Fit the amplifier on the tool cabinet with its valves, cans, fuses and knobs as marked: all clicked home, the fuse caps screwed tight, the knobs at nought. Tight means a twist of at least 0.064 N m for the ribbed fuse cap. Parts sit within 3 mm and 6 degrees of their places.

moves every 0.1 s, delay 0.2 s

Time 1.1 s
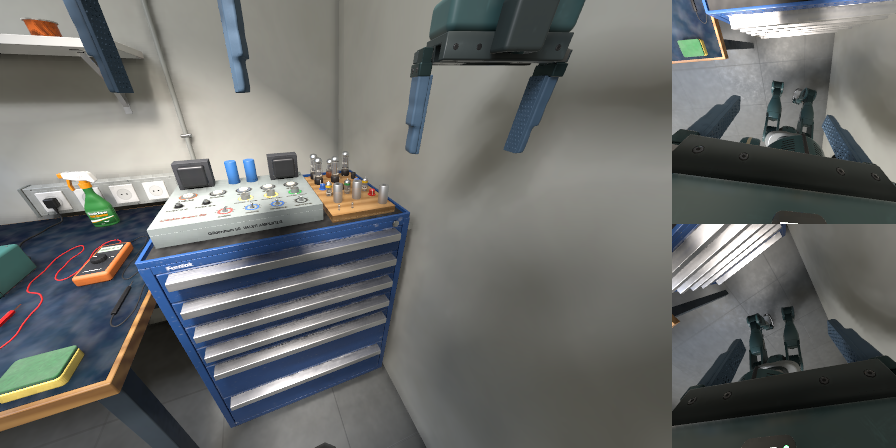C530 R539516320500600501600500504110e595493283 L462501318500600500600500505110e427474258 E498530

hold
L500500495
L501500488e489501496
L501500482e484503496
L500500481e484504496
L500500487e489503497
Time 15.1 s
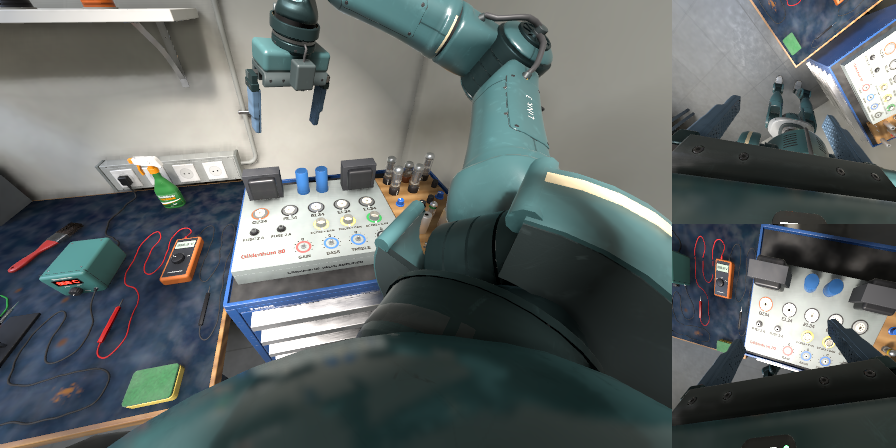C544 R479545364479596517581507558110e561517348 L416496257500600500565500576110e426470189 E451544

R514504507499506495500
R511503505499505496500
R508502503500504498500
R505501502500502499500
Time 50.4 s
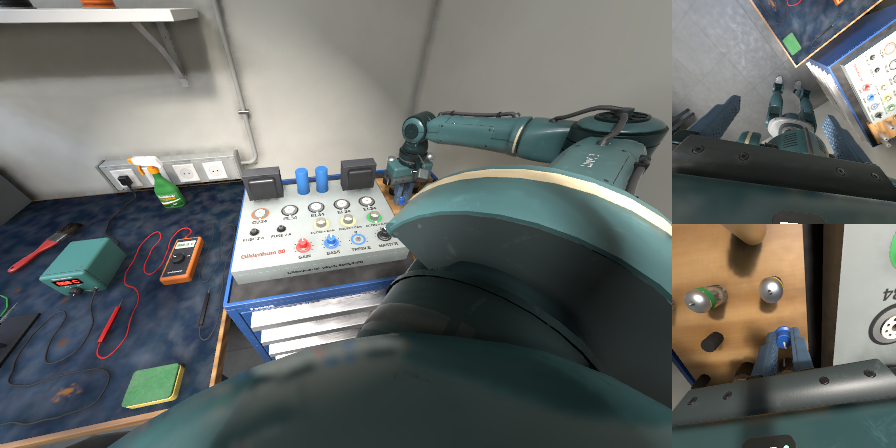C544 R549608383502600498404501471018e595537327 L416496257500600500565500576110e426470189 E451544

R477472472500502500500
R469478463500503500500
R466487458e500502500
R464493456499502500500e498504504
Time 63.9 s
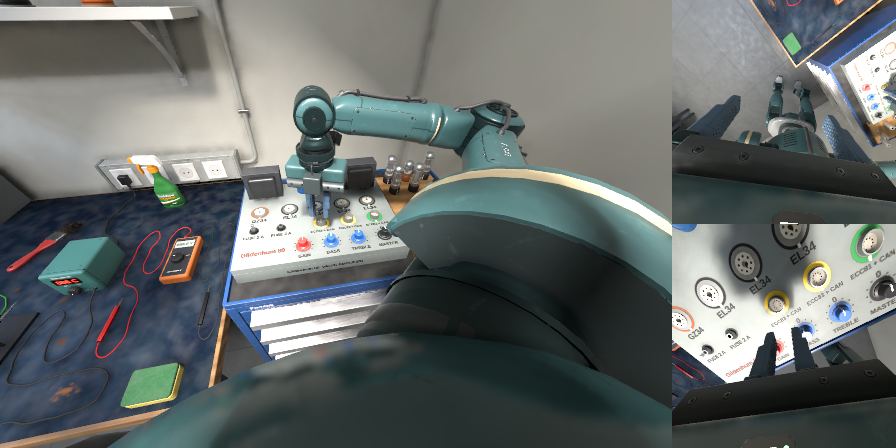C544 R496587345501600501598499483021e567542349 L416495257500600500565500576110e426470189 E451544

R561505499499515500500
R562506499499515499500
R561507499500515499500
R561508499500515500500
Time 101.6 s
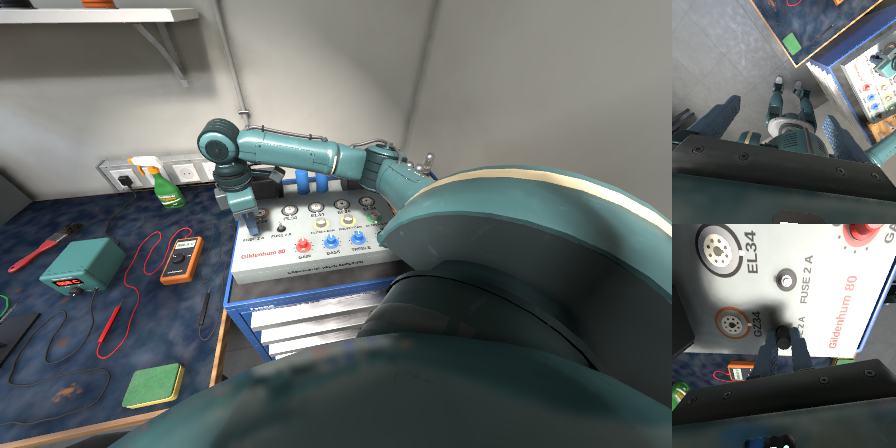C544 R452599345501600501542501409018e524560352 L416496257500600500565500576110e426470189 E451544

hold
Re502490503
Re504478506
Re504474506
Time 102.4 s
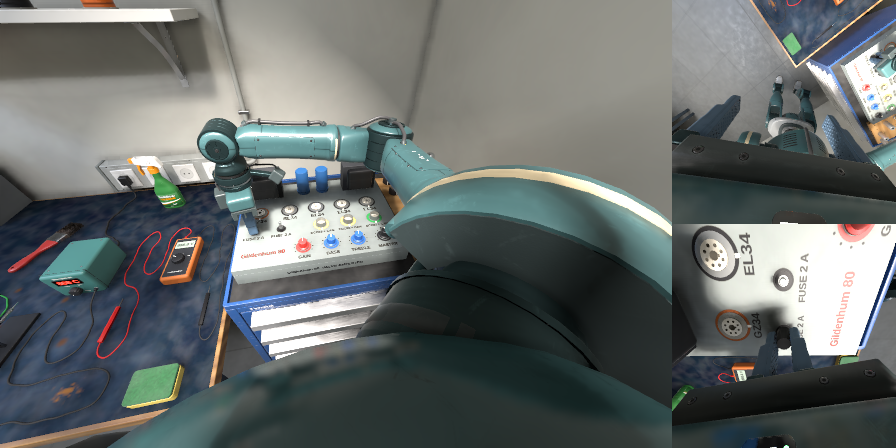C544 R452599345501600501540501409017e525550355 L416496257500600500565500576110e426470189 E451544

Re499474501 Le501502500
Re497474499
R499501499e496473498
Re496474497
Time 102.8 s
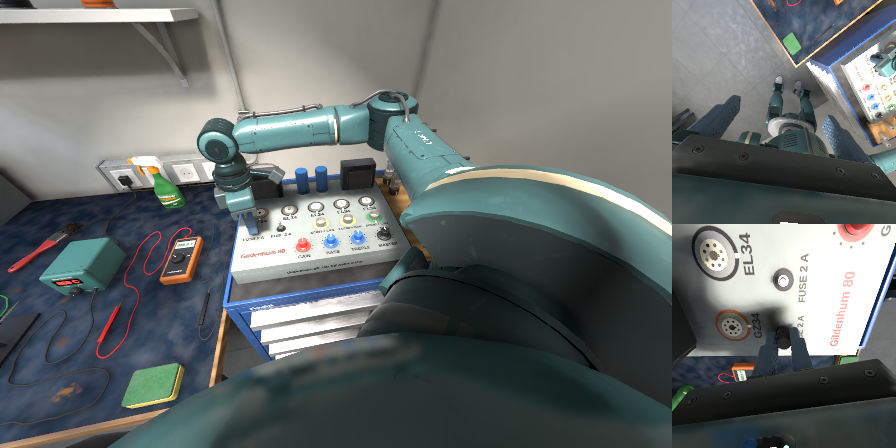C544 R452599345502600501541500409017e525539355 L416496257500600500565500576110e426470189 E451544

R498501499e495475496
Re494475495
R498500499500500501514e496481496
R498498499e499491498
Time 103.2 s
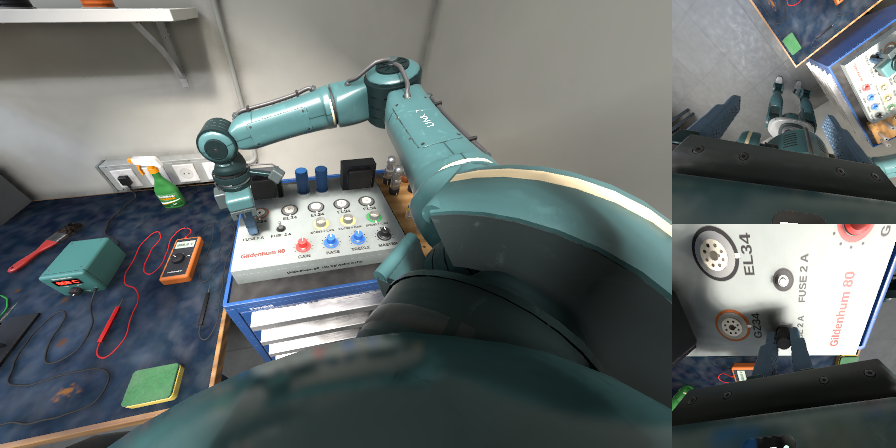C544 R452599345502600501541500409017e524527354 L416496257500600500565500576110e426470189 E451544

Re499497499
hold
R500493500
R500482500
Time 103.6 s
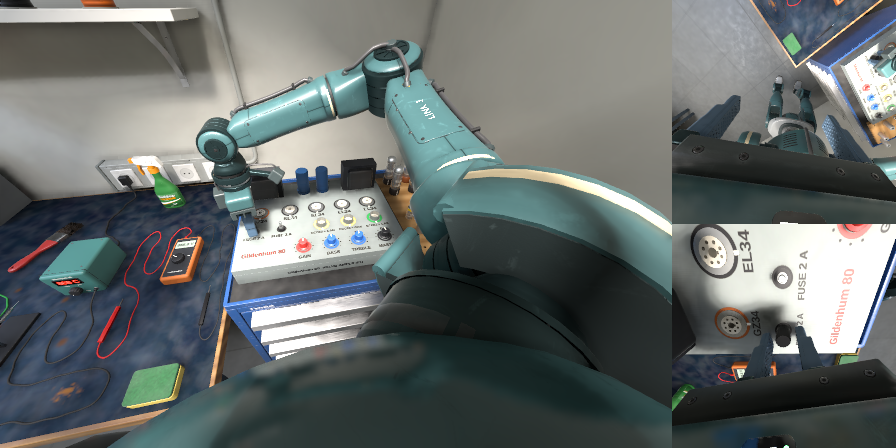C544 R452599345501600501540500409031e523522353 L415496257500600500565500576110e426470189 E451544

R504478500
R511482498
R524489496500503500500
R540495496500507500500e539495500
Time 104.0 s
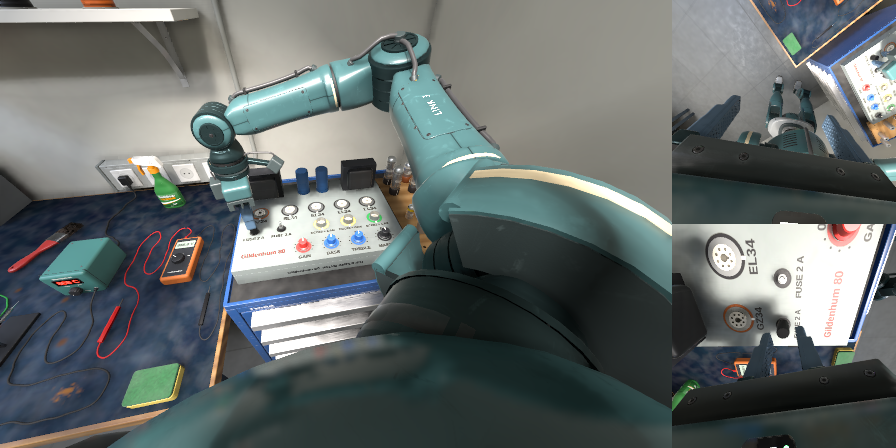C544 R453592345501600501540501409031e525520353 L416496257500600500565500576110e427470189 E451544

R545499497500508500500e540479493
R541500498500508500500e531463485
R535500499500507499500e524466484
R527500501499506499500e521481489
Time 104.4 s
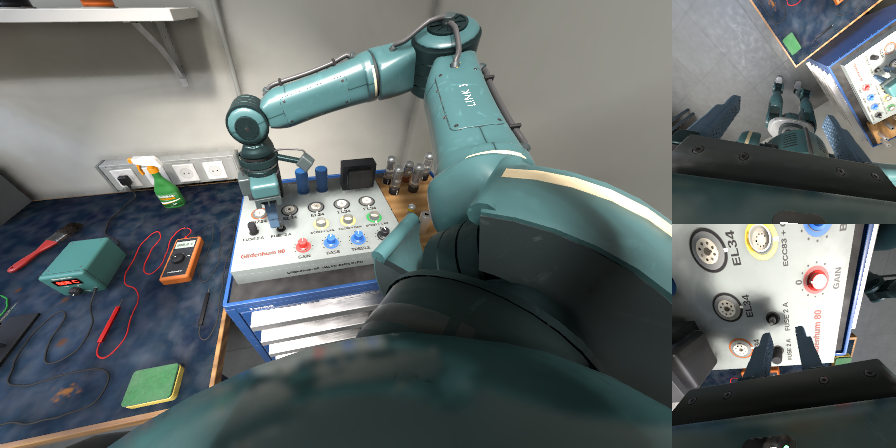C544 R469590343501600501532501405031e539515352 L416496257500600500565500576110e426470189 E451544

R515500501e513494495
R505500501
hold
hold
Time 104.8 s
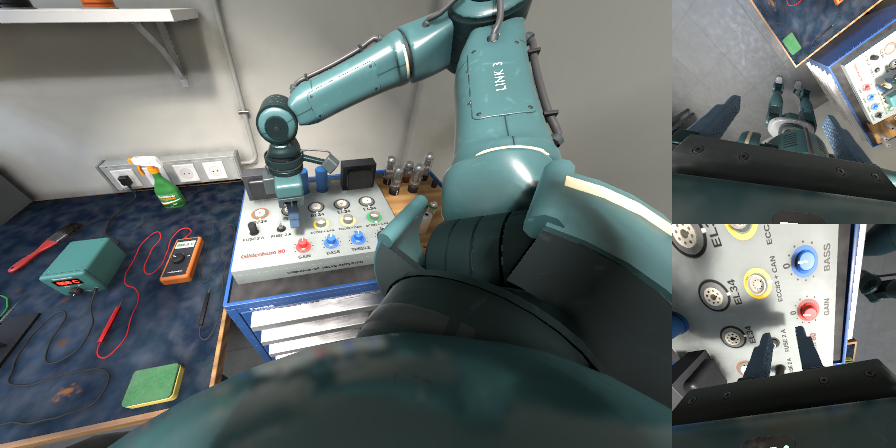C544 R479589344501600500525500403031e548506347 L416496257500600500565500576110e426470189 E451544

R511499500
R526497502e533519500
R541497505e553539499
R551499508e564558493
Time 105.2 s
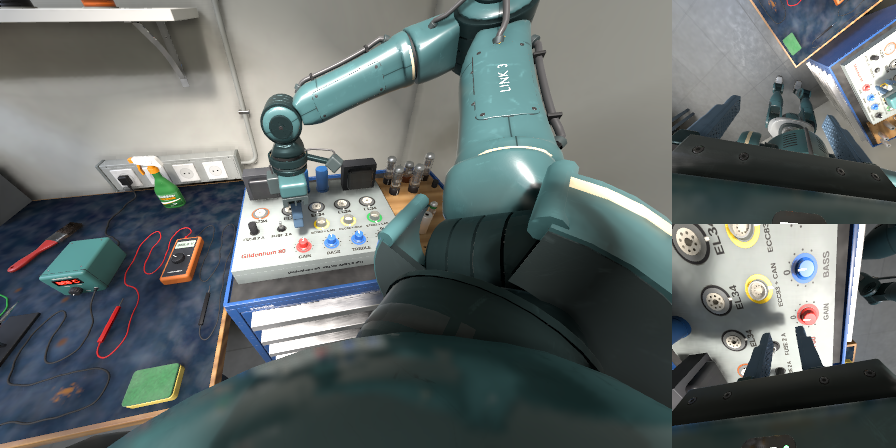C544 R483589344502600501525500403031e550507347 L416496257500600500565500576110e427470189 E451544

R555502510e563574485
R556503513e554578475
R558503518500501499500e545563467
R558503521501503499500e536545463
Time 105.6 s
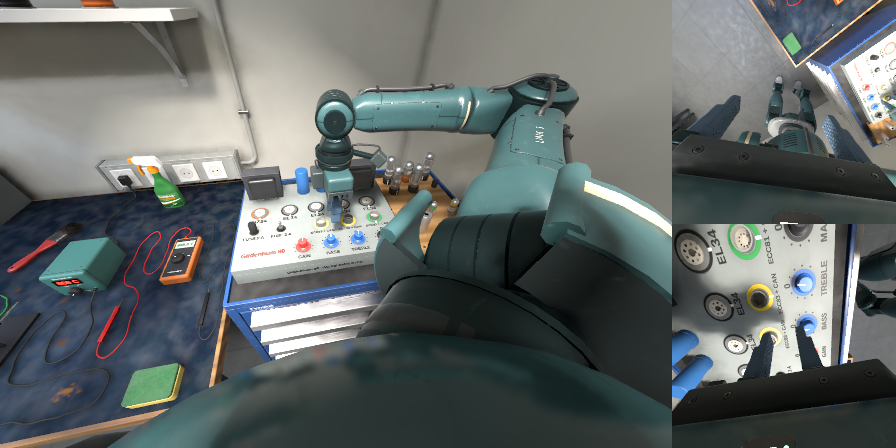C544 R501588347500600500525500403031e576531344 L416496257500600500565500576110e426470189 E451544

R559503524501507498500e532524463
R557503527500510499500e527510466
R556504530500513499500e522500471
R554504533501516499500e517493477
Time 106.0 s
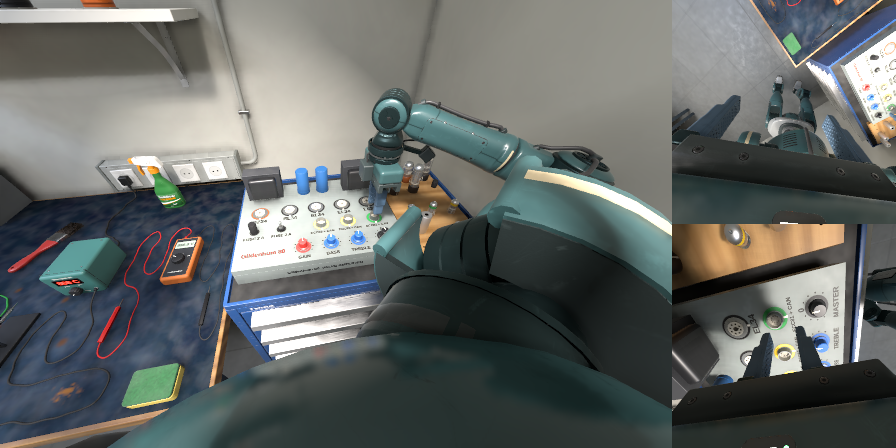C544 R525589356500600501520501402031e593552328 L416496257500600500565500576110e426470189 E451544

R552504536501518499500
R551504538500519499500
R548505540500520499500
R546506542501521499500e496498507
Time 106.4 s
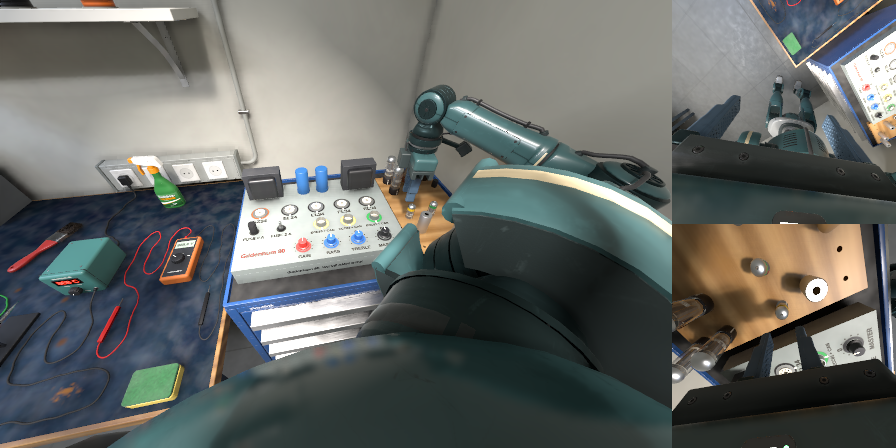C544 R551591371501600500493500400031e601551318 L416496257500600500565500576110e426470189 E451544

R543507545501521499500e492498513
R541507546501521500500
R537508546501520499500
R531509542501518499500
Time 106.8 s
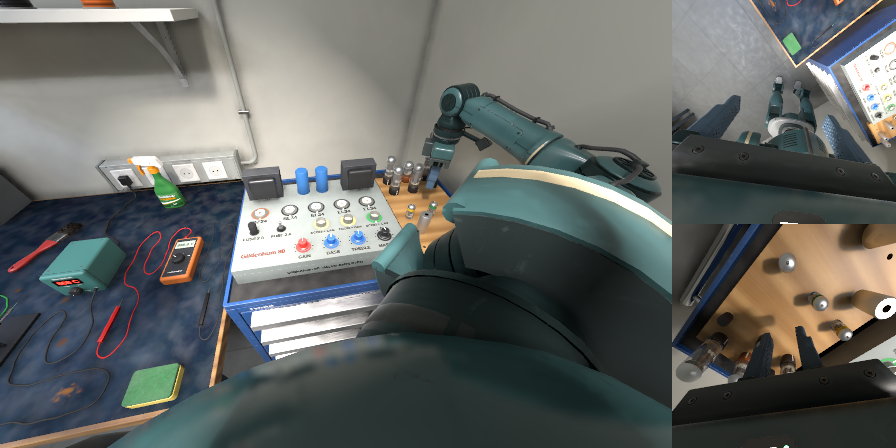C544 R570594390502600499463500407031e599550320 L416496257500600500565500576110e426470189 E451544

R521510533501511499500
R512510523
R505506513
hold
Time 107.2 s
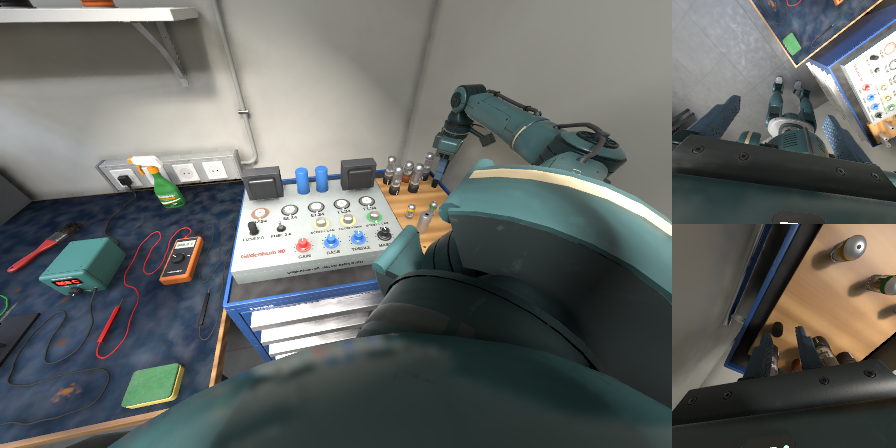C544 R582598405502600499444500417031e592545330 L416496257500600500565500576110e426470189 E451544

R500500501
hold
R500501500
R499508501499500500500
R498517501499500501500
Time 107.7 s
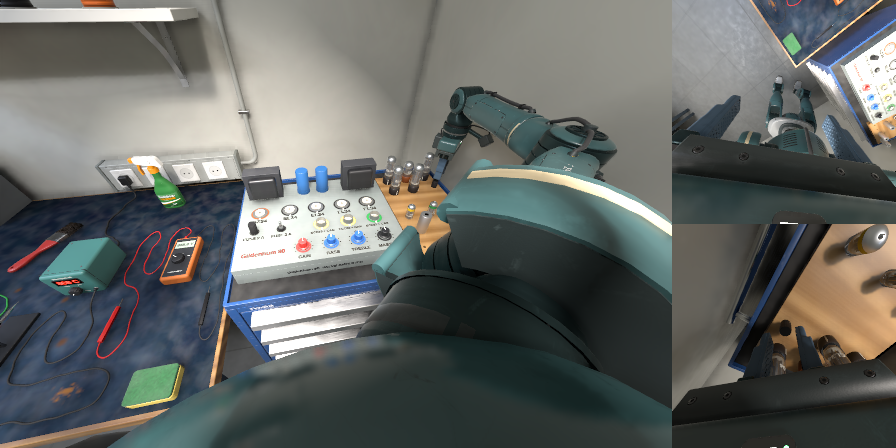C544 R583599407502600500445501417031e590544332 L416496257500600500565500576110e426470189 E451544

R498520501
R499518500
R499511500
hold
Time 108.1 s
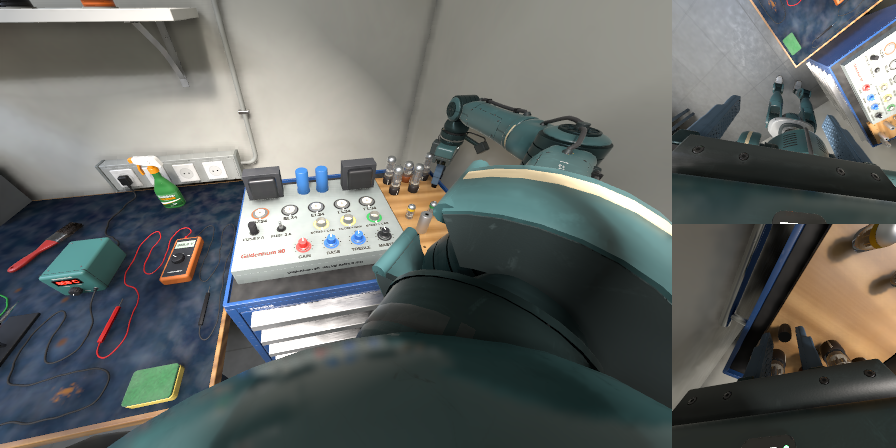C544 R582605407501600499445500417031e589544333 L416496257500600500565500576110e426470189 E451544

R500500500
R500500500500500500482
hold
hold
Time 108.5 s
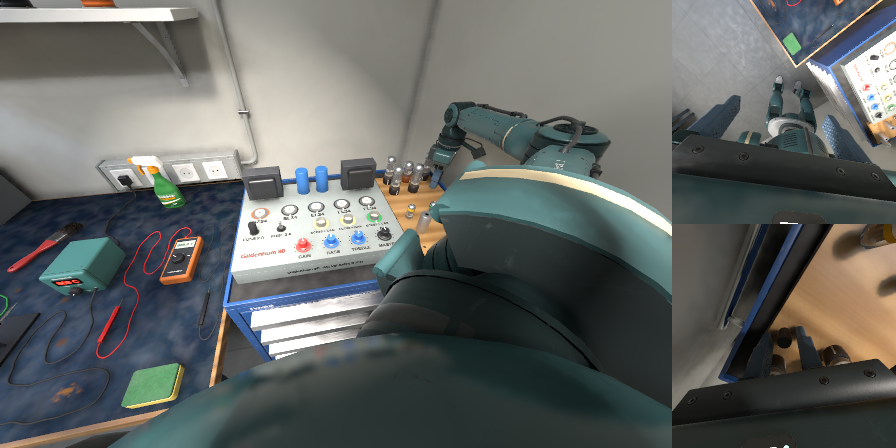C544 R582608407501600499445500417031e589544334 L416496257500600500565500576110e426470189 E451544

hold
hold
hold
R499491496500500500496
R497481492500497500500
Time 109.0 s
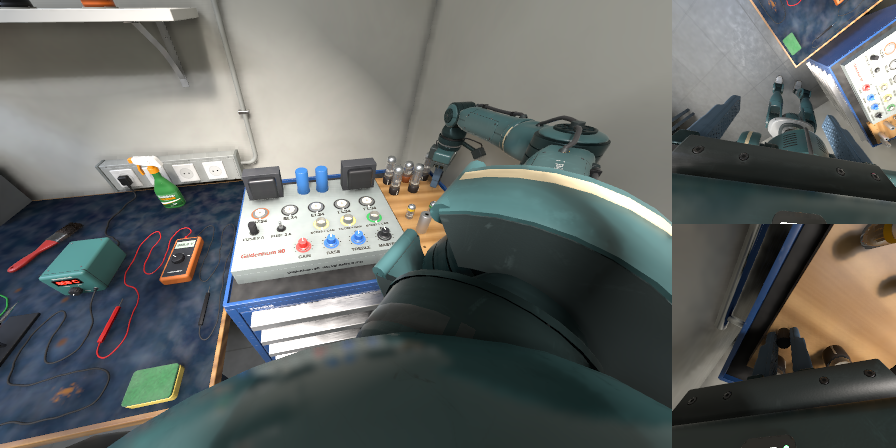C544 R582608407501600499445500417017e589544334 L416496257500600500565500576110e426470189 E451544

R493479484500485500500
R488482477499471500500e514511482
R486485474499462500500
R484488474499458500500
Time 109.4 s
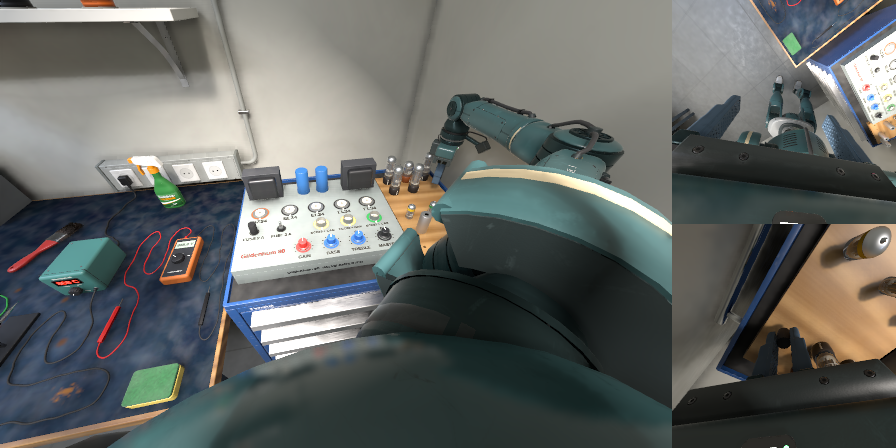C544 R580602404502600499453500412017e593545330 L416496257500600500565500576110e426470189 E451544

R483490474500456500500
R482490475500456500500
R482491476499456500500e507504488
R481492476499456500500e505504491
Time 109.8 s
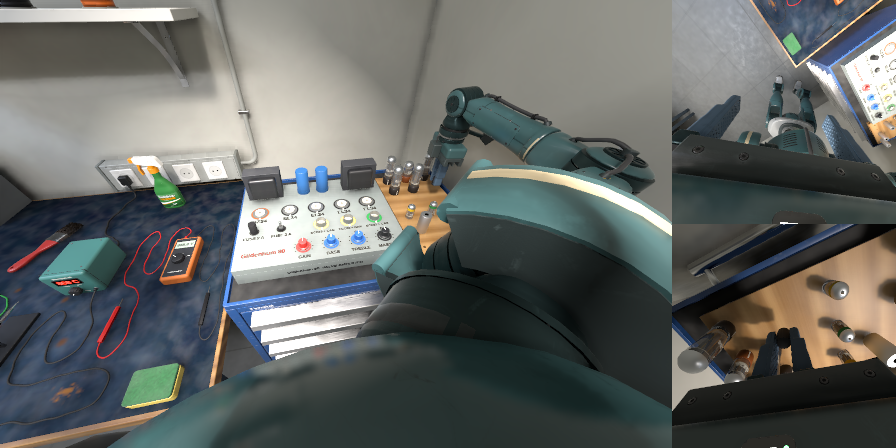C544 R575597394502600499504499400017e598548322 L416496257500600500565500576110e426470189 E451544

R480493477499456500500e505503491
R480494477499456500500e504501493
R479494478499456500500e503503494
R478494480500456501500
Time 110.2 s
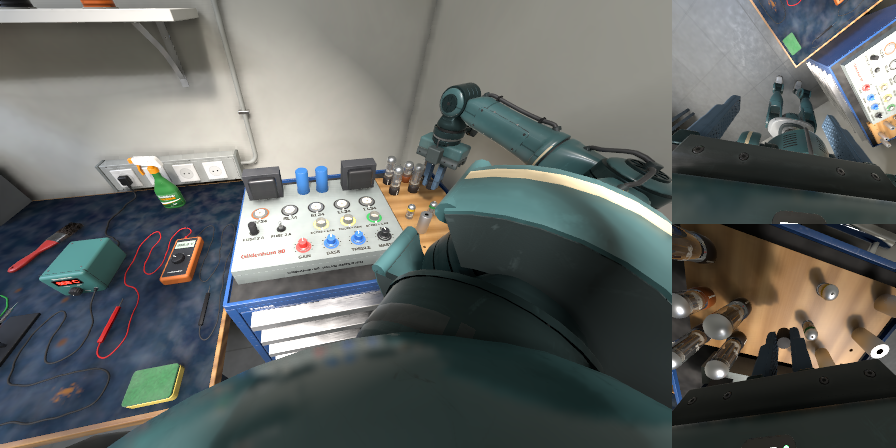C544 R566592382502600500572498430017e601550317 L416496257500600500565500576110e426470189 E451544

R478495481500456501500e502493498
R478495481500456500500e502490499
R477495481500456500500e500495501
R476496482499456500500
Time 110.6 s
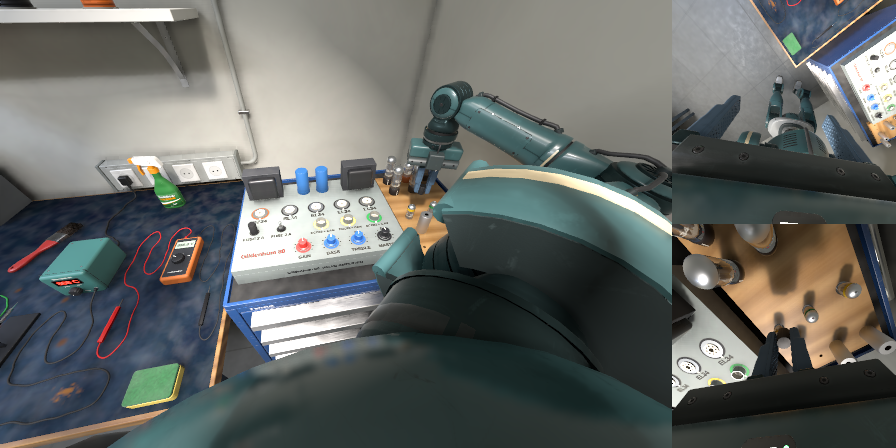C544 R557590373502600500599498490017e602549315 L416496257500600500565500576110e426470189 E451544

R476496484499456500500
R475496484500456500500
R475497485500456500500e495499509
R475497485500456500500e492500512
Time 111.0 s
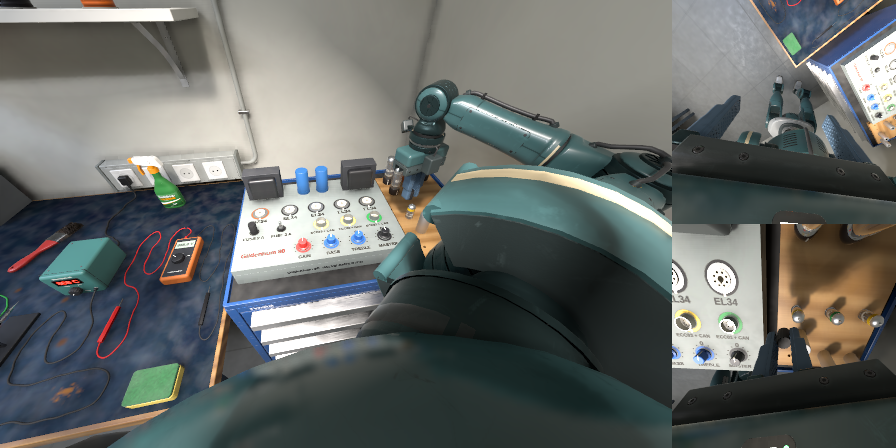C544 R546588365502600499584499554017e602547317 L416496257500600500565500576110e426470189 E451544

R474498486500456500500e492498513
R474498487500457500500e490496515
R474498488500457500500e490495515
R473498489500456501500e488496516
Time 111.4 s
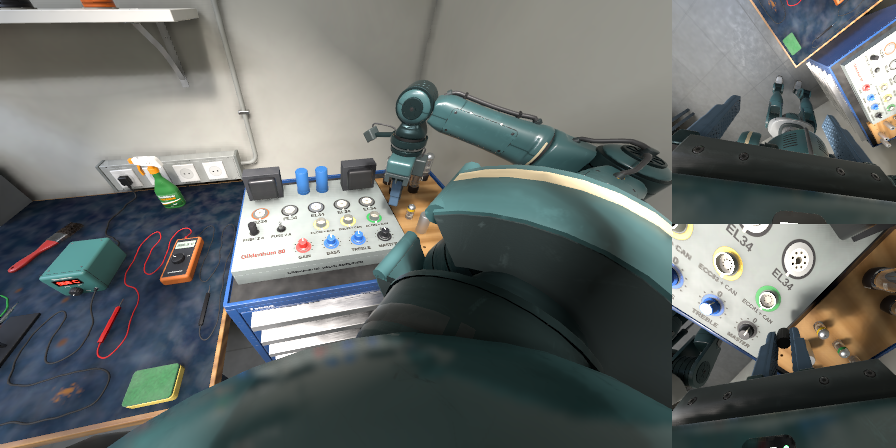C544 R537587359502600500540499592017e599546322 L416496257500600500565500576110e426470189 E451544

R473498490499456500500
R473499490499456500500
R472499491500456500500
R471499492500456501500
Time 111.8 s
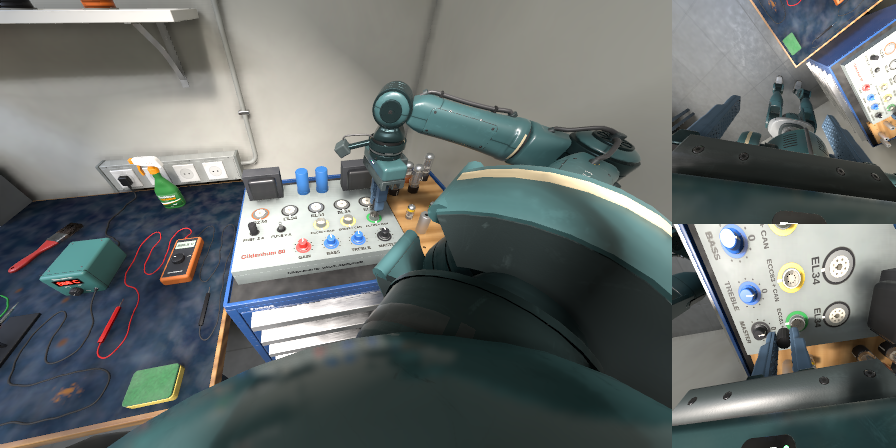C544 R524586353502600500467501594017e593544329 L416496257500600500565500576110e426470189 E451544

R470500492500456501500
R470501493500456500500
R471500495500456500500
R470500496500457500500
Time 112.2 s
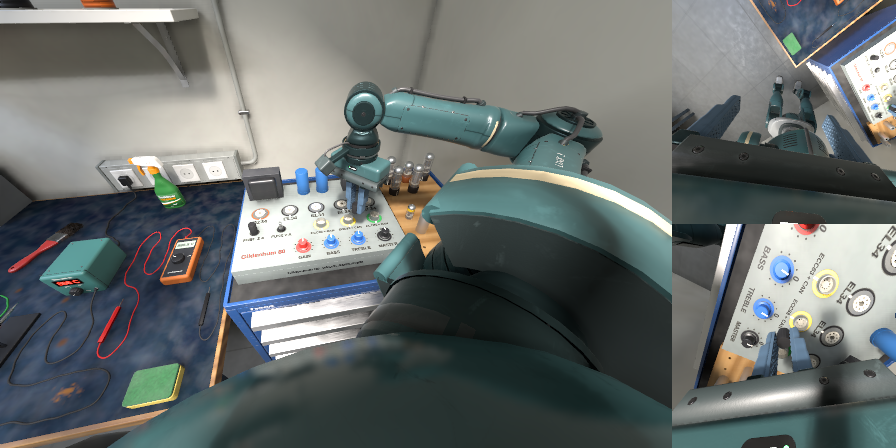C544 R513586349502600500420501560017e585540338 L416496257500600500565500576110e426470189 E451544

R469501496500457501500
R469501497500456501500
R469501498500456500500e470491514
R468502499500456500500
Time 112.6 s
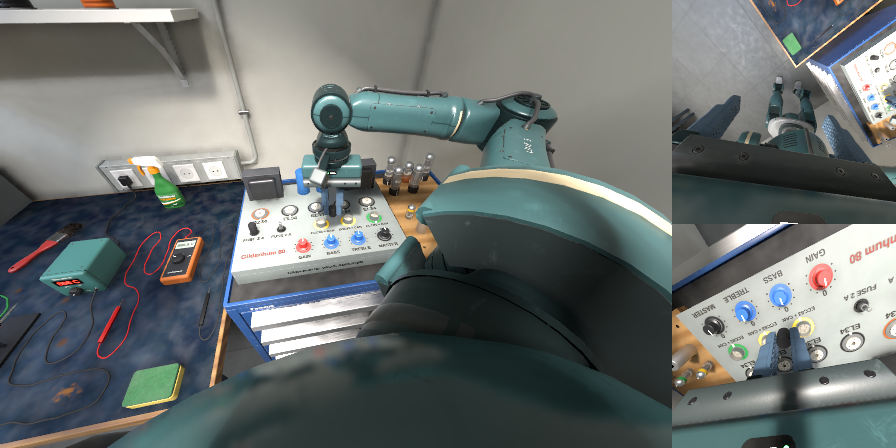C544 R498587347502600500401502490017e572537346 L416496257500600500565500576110e426470189 E451544

R468502501500456501500
R468503502500456501500
R468503503501456501500
R468503504501459500500e469497507
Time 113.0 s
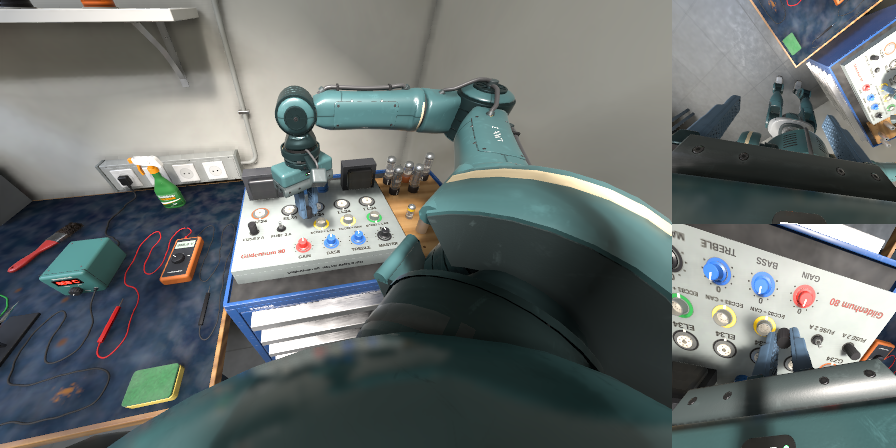C544 R484587346502600500429502430017e559534352 L416496257500600500565500576110e427470189 E451544

R472504504500475500500e474497505
R478505504e480499503
R489503502e489499501
R497500501
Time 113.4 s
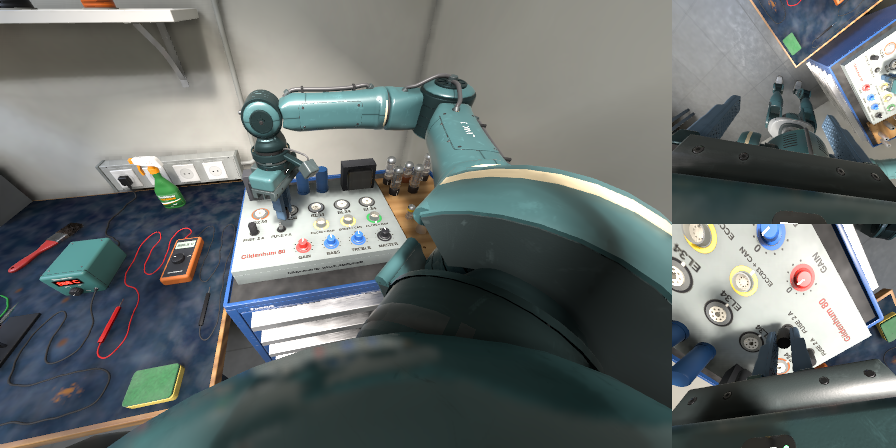C544 R472589348502600501474501404017e545533355 L416496257500600500565500576110e426470189 E451544

hold
hold
R500508500
R500515499
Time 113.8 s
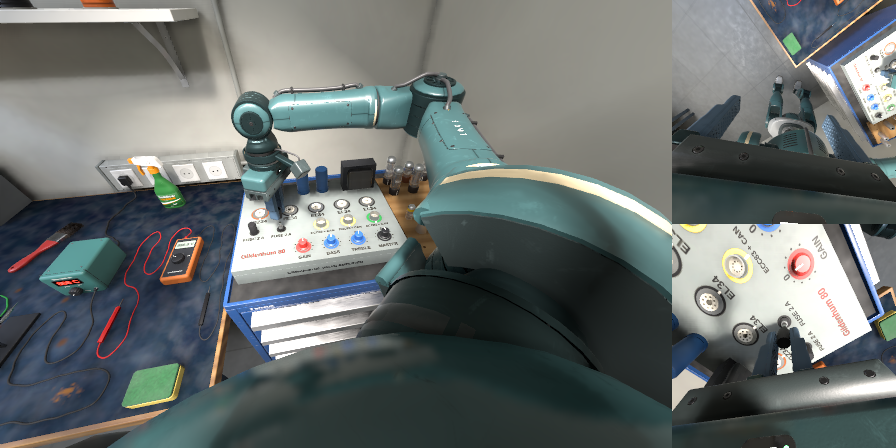C544 R468590348502600501476501403017e542533355 L416496257500600500565500576110e426470189 E451544

R500516499
R500513500
R500511500
R500508500
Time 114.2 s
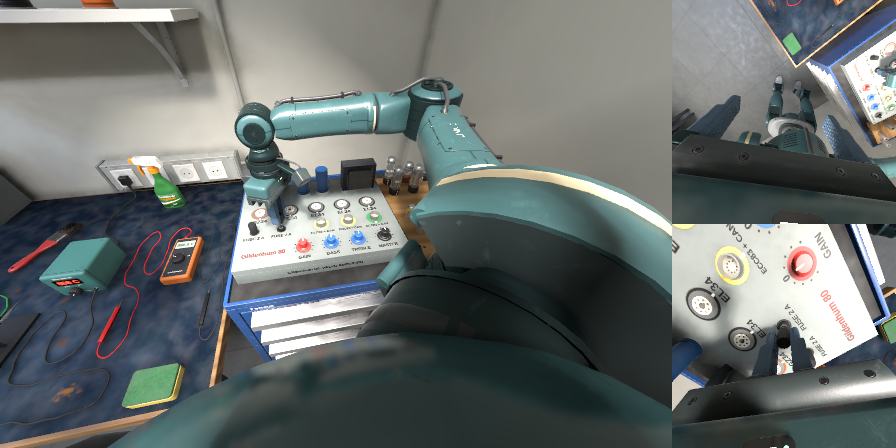C544 R468594348502600501476501403017e542535355 L416496257500600500565500576110e426470189 E451544

hold
hold
hold
R500502500500522500500
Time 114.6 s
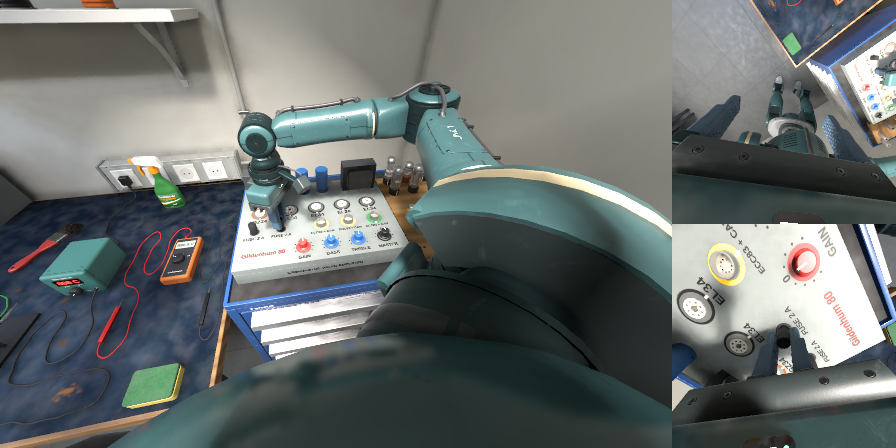C544 R468598348502600501476501403017e542536356 L416496257500600500565500576110e426470189 E451544

R501502500500544500500
R501502500500553500500e501499500
R501502500500554500500
R500502500500554500500
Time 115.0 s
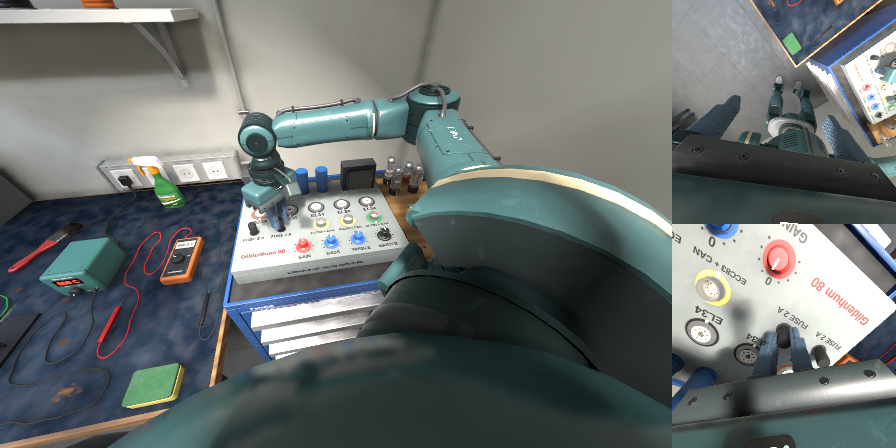C544 R468598348501600501439502421017e542536356 L416496257500600500565500576110e426470189 E451544

R500501500500554500500e501500500
R501501499500554500500
R501501499500554500500e501499500
R500501499499553500500
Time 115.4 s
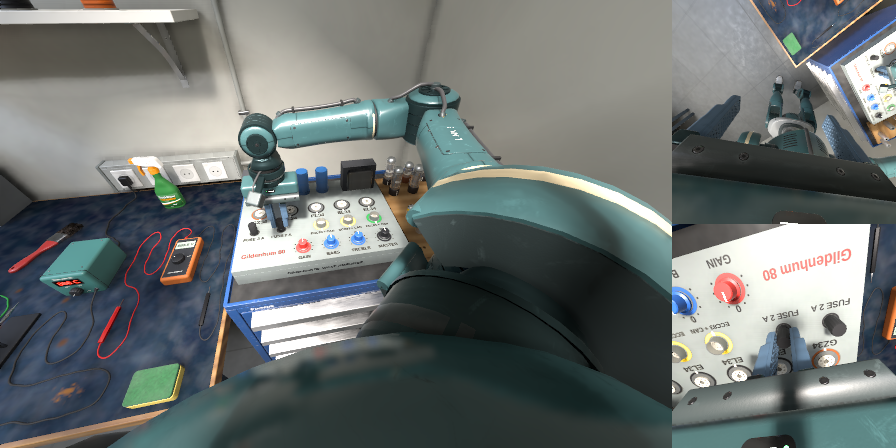C544 R468598348501600501401502489017e542536356 L415496257500600500565500576110e426470189 E451544

R500501499499553500500
R500501499500553500500e501499500
R500501499500553500500
R500501500499553500500
